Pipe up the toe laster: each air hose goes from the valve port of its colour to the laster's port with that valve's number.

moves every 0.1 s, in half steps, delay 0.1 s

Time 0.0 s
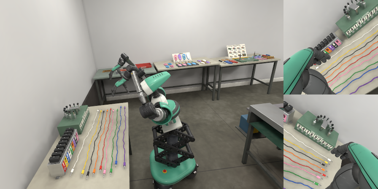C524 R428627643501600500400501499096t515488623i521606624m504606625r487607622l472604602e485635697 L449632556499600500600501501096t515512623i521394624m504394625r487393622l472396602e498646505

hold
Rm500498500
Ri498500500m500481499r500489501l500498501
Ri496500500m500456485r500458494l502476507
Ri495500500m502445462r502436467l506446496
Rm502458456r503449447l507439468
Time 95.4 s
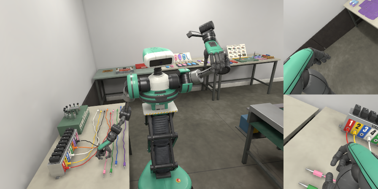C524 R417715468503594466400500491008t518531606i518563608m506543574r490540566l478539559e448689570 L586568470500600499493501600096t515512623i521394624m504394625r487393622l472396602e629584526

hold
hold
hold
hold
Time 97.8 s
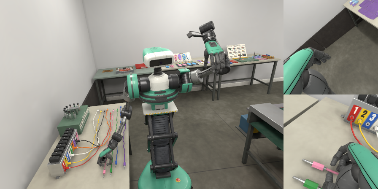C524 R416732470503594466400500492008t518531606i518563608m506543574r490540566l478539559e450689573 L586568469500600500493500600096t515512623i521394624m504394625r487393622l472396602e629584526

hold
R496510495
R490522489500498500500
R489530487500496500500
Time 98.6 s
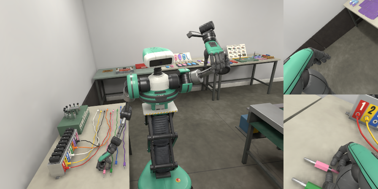C524 R413740467503594465401500490007t518531606i518563608m506543574r490540566l478539559e450690571 L586568469500600500493500600096t515512623i521394624m504394625r487393622l472396602e629584526

hold
Rt499500501
hold
Rt499502501i500497501
Rt500504500i501495500
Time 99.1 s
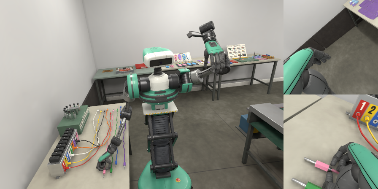C524 R414740467503594466401500490007t518531606i518563608m506543574r490540566l478539559e450690571 L586568469500600500493500600096t515512623i521394624m504394625r487393622l472396602e629584526

hold
Rt500503500i501495500
Ri500495500
Rt499502500
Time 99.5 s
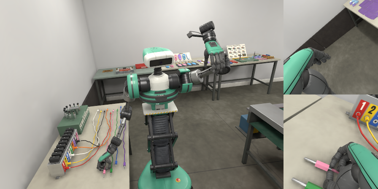C524 R414740467503594466401500490000t518535606i519557608m506543574r490540566l478539559e450690571 L586568469500600500493500600096t515512623i521394624m504394625r487393622l472396602e629584526

Rt500502498i501496498
Rt501515492i503486491m500500498r500500498l501500498
Rt503524483i505477482m500500497r500500497
Rt504526481i506476480m500500497l501500497
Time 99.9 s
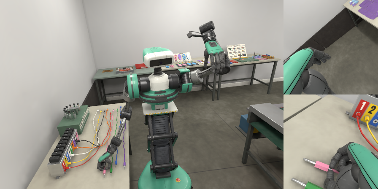C524 R414740467503594466401500490000t518537605i519554607m506544572r490540564l479539558e450690571 L586568469500600500493500600096t515512623i521394624m504394625r487393622l472396602e629584526

Rt504526481m500500497r500500497
R501494502i506476481m500500497r500500497l500500498
R501482502m500500497l500500498
R500466500t504525482i506476482m500500497r500500497l500500498
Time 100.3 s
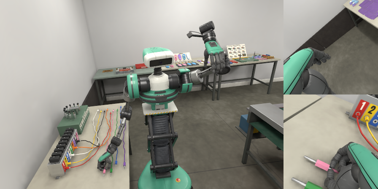C524 R414739467503594466401500490000t518538605i519554607m507544569r491540561l479540555e450690571 L586568469500600500493500600096t515512623i521394624m504394625r487393622l472396602e629584526

R498456501t503521486i505479485m500500497l500501498e487496502
R500454500t502518489i504482488m500500497r500501497l500501498
R500458500t501514492i503485491m500500497l500501498
R500474500t501513493i503486492m500500497r499501497l500501498
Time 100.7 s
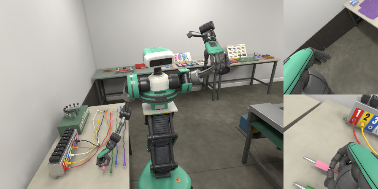C524 R414730467503594466400500490000t518538606i519554608m507544565r491541558l479541552e448689571 L586568469500600500493500600096t515512623i521394624m504394625r487393622l472396602e629584526

Rm500501498
hold
Rm500501499r500502500l500501499
R497496499
R487476502500508500500
